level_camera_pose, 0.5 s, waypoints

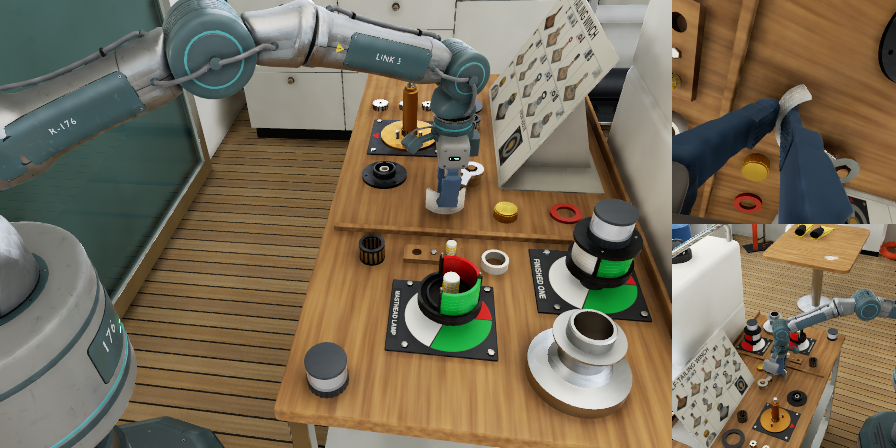R 162 603 778, 0 100 -1, 8 1 100, 7. Camera 634, -4 64 77, 100 7 0
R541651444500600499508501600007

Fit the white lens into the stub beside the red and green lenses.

R541644443500600499509501600000
